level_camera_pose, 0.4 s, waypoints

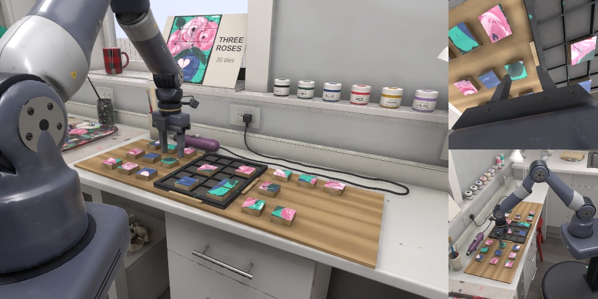R -154 321 831, 0 100 0, 84 0 -54, 56. Base. Camera 381, 0 35 94, 100 -1 0
R462580458500600500584500446056 B500500500

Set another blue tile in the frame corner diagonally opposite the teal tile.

R458581460500600501584500446056
